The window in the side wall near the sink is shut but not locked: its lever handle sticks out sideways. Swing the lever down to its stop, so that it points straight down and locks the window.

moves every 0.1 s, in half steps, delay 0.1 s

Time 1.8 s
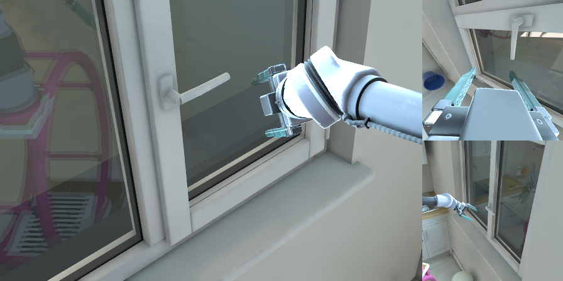C536 R516643468471558576477419553080e590594340

R481508539532482520500
R480506535531480519500
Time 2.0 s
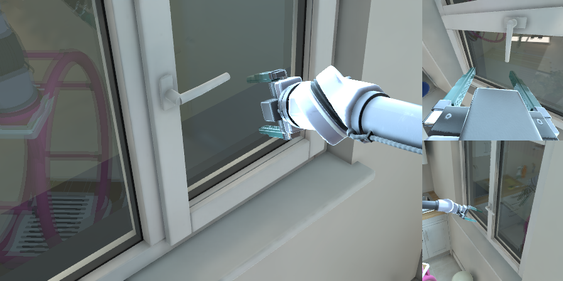C536 R514644472462547580479412542080e589594341

R480504532529480520500e457496517
R481502531531482521500
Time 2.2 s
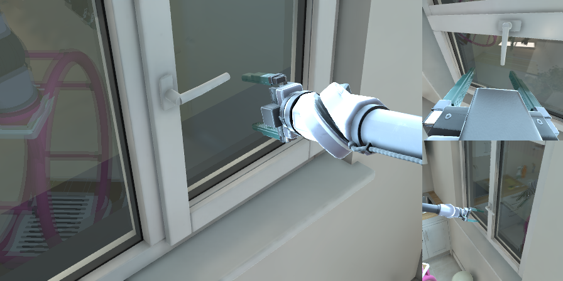C536 R511645476454536581483407531080e585593342

R482496528531482521500
R482494525531482521500
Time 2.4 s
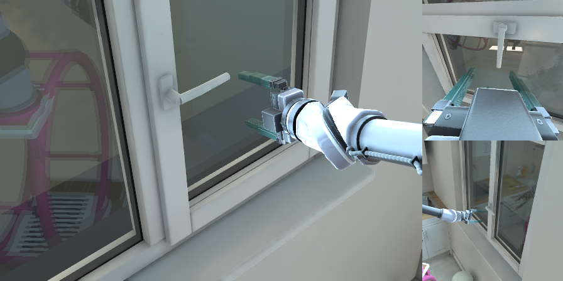C536 R509646480446523581489403520080e581593345

R483492517528482518500
R487494513523486515500
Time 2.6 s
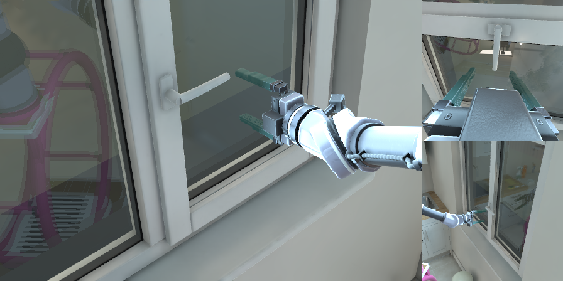C536 R507645483439508579496400507080e578593353

R492492506516490510500
hold
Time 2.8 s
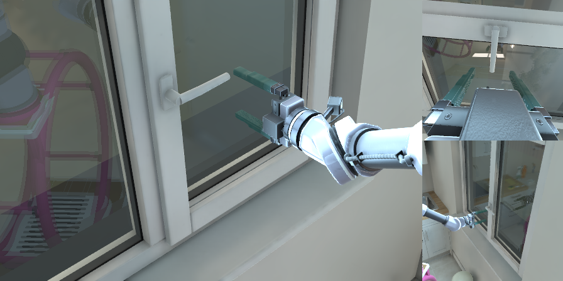C536 R506645484436502577499400502080e577593356

hold
hold
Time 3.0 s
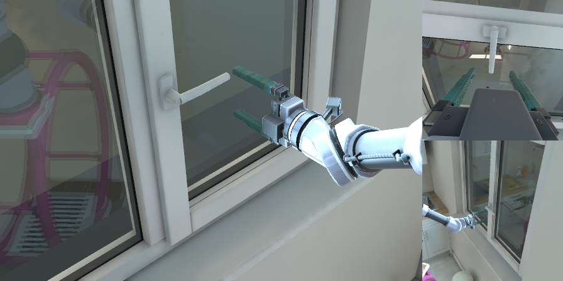C536 R505644484435500576500400500080e577593358

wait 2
R502494493
hold
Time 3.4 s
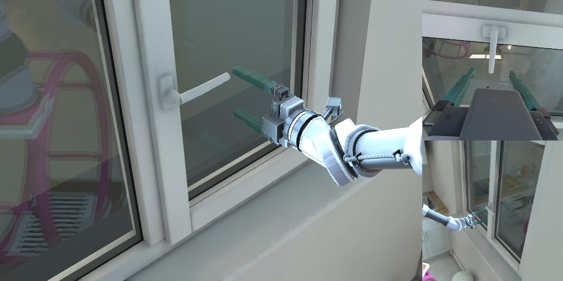C536 R505644484435500576500400500080e577593358

hold
hold
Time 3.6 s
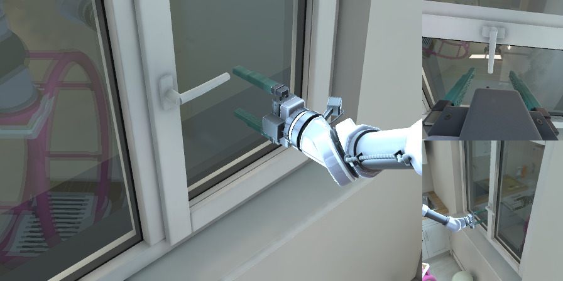C536 R506644483435500576500400500080e577593357

R487500516500500500488
R472500536500502500476
R463500549
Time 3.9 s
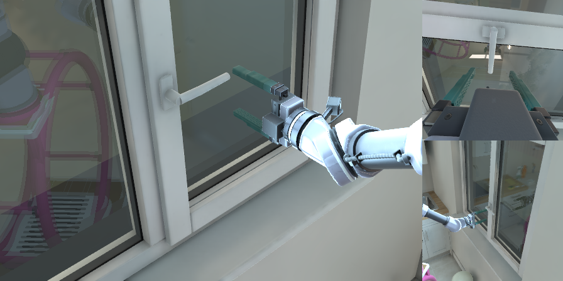C536 R505644485435500576500400500080e576594359

R461498550500500500480
R466498541
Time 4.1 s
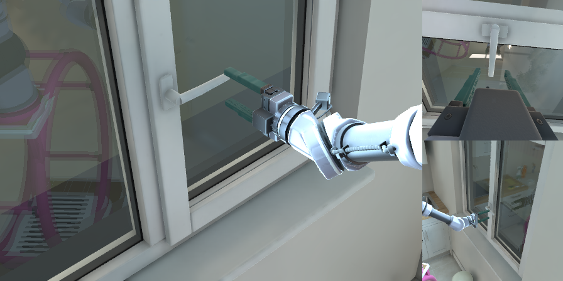C536 R500645492436500577500400501048e573595367

R476498528
R487496516
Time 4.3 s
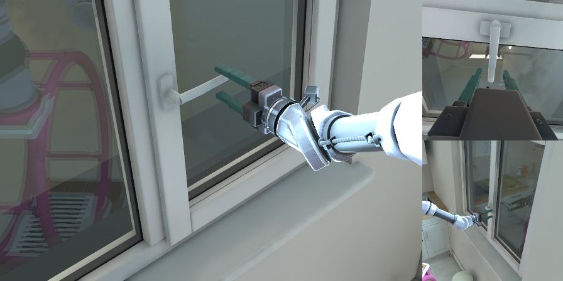C536 R497645495435501576500400501048e572595369

R492496509500500500460
R495496504501500502460
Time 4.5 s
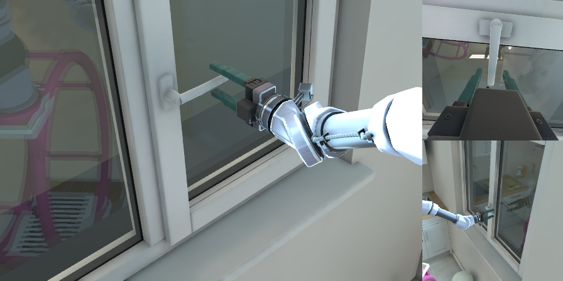C536 R495645497435500576500400501048e571596372

R498496501503500500480
hold
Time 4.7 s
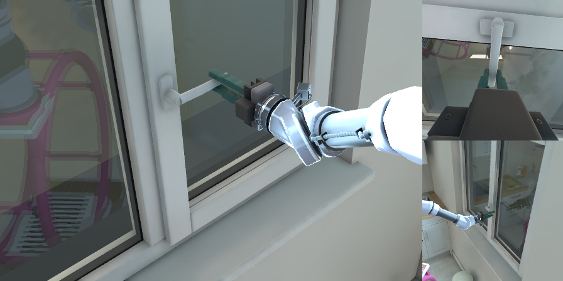C536 R494645498435501576500400501016e570596372

R498492501
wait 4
R497498503
R495506504500500503500
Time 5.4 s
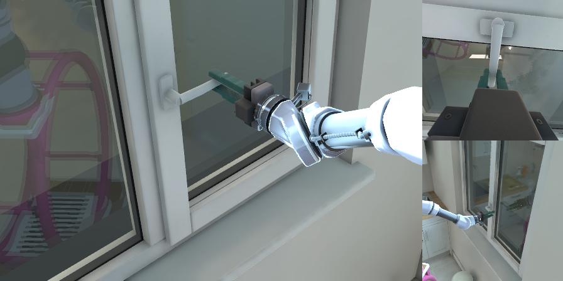C536 R494645498435501576500400500016e570596372

R495516504494500508500
R494528502487500516500
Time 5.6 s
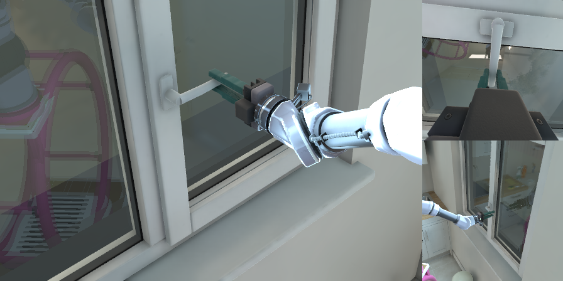C536 R494645498435500576500400500017e570596373

R492542499478500523500
R489550499469500528500
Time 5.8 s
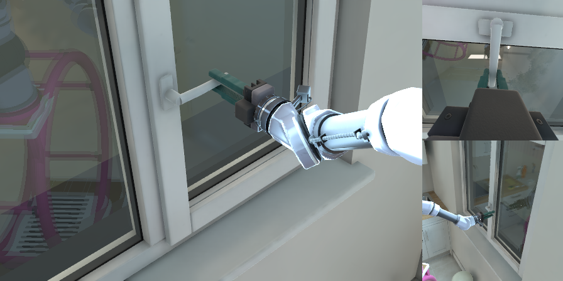C536 R494646498435498576505400501017e570596374

R486552496467500530500
R484552493467498530500
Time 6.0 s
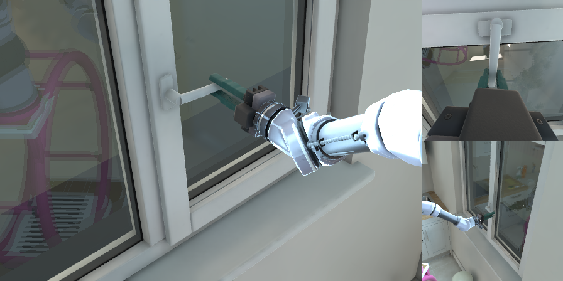C536 R494649498436497577518402511017e569597376

R478550489467498530500
R477548488467496530500
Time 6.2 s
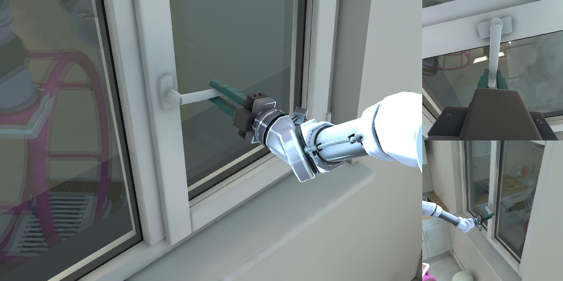C536 R494652497436497577526405518017e569597377

R474546485466496531500
R470544483467496532500
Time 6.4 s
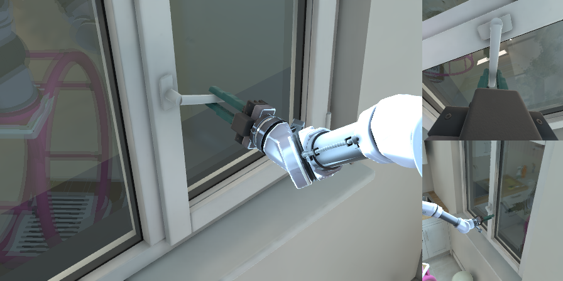C536 R493655497437498578536410526017e568598378

R468542480469496531500
R465538477469496531500
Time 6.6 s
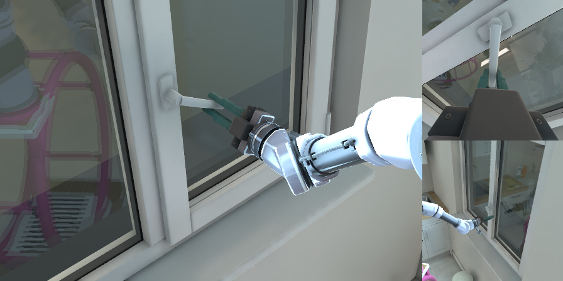C536 R492658496437498578546418534017e568598379

R462534477469494531500
R460532473469494531500
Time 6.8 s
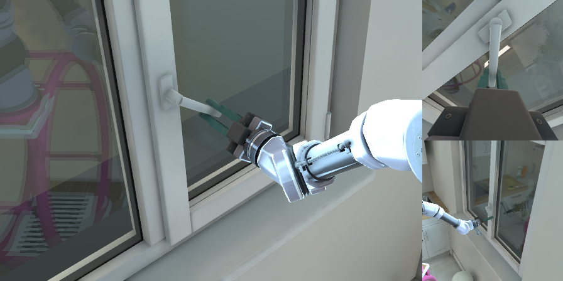C536 R490660494438498578554427541017e567599381

R459528472469494531500
R455526470470494533500
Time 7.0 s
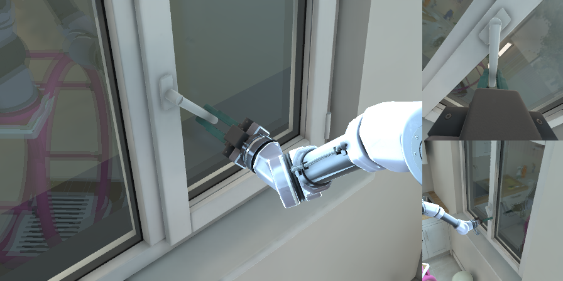C536 R488663493438498578562437548017e566599381

R453520469471494531500
R452516467471492531500
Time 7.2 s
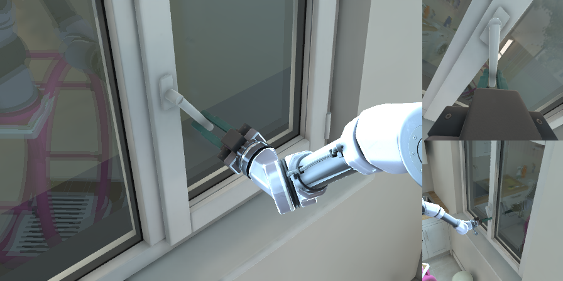C536 R486665491438499579569452554017e565599382

R452512467473492533500
R451508466471492534500
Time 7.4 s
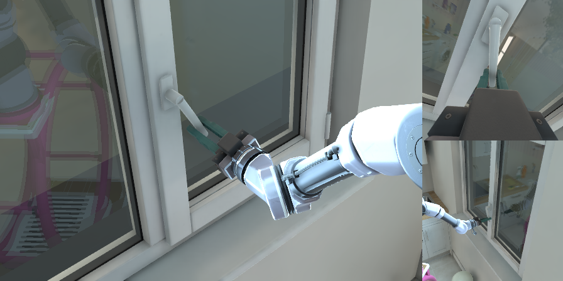C536 R484666489438500579573462557017e565599382

R448504465471492534500
R448498465474492532500
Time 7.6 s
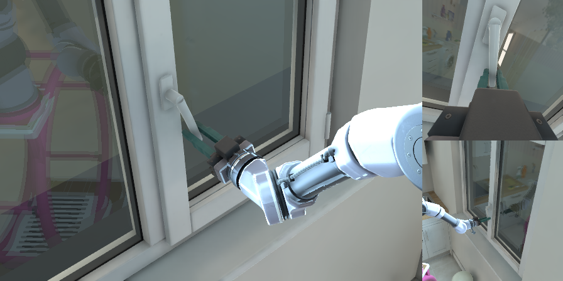C536 R482667487438500579576476560017e565599383

R448494465479492528500
R452492467487492521500
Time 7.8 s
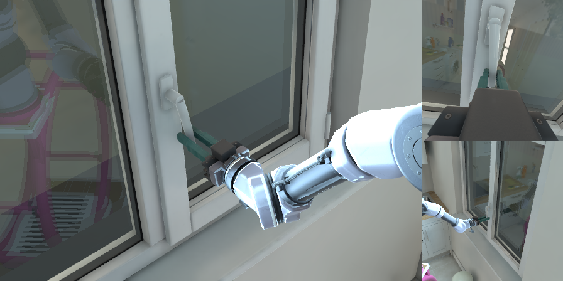C536 R479668485438501579578490562017e564600382

R460490473493494514500
hold
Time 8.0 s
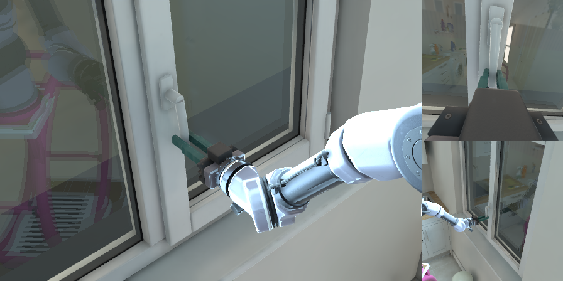C536 R477668483438501578578499562017e564600382

R470490483
hold
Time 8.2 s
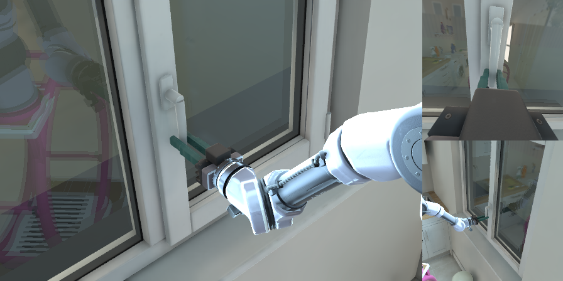C536 R477668483438501579579501562017e564600382

R472490485501492502535
R479490487
R488492489
